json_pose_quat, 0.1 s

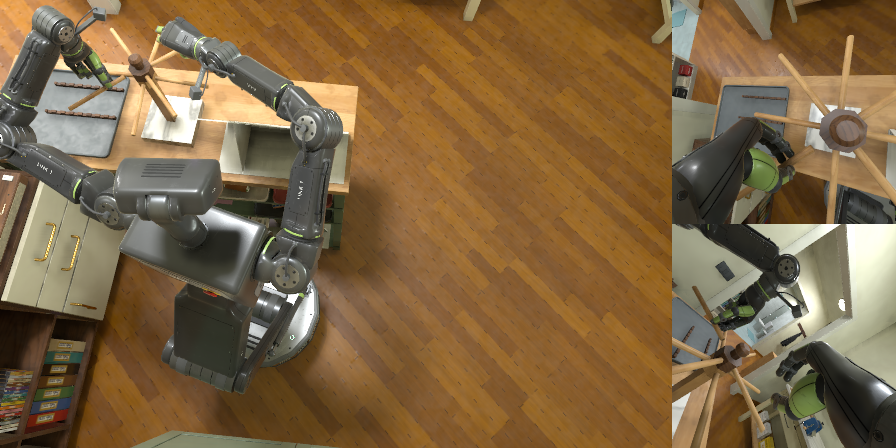R 472 284 1212, 38 51 -77, -3 84 55, 24, tips 15 27 125, 24 67 126, 7 66 125, -10 40 66, -21 39 60. L 353 463 1120, -26 -42 -87, -47 -74 49, 7, tips 14 -34 124, 24 -56 126, 6 -56 125, -10 -43 57, -21 -41 52. Base. Camera -129 -365 2169, 29 9 -95, 35 -94 2
{"right": {"position": [0.472, 0.284, 1.212], "rotation": [0.187, 0.042, 0.940, 0.282], "gripper": 0.024, "thumb": [0.015, 0.027, 0.125], "index": [0.024, 0.067, 0.126], "middle": [0.007, 0.066, 0.125], "ring": [-0.010, 0.040, 0.066], "little": [-0.021, 0.039, 0.060]}, "left": {"position": [0.353, 0.463, 1.120], "rotation": [0.244, 0.929, -0.270, -0.069], "gripper": 0.007, "thumb": [0.014, -0.034, 0.124], "index": [0.024, -0.056, 0.126], "middle": [0.006, -0.056, 0.125], "ring": [-0.010, -0.043, 0.057], "little": [-0.021, -0.041, 0.052]}, "base": [0.000, 0.000, 0.000]}

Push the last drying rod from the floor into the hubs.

{"right": {"position": [0.473, 0.284, 1.212]}, "left": {"position": [0.358, 0.460, 1.120], "rotation": [0.245, 0.929, -0.270, -0.068], "gripper": 0.000, "thumb": [0.015, -0.041, 0.122], "index": [0.023, -0.053, 0.124], "middle": [0.006, -0.052, 0.123]}}
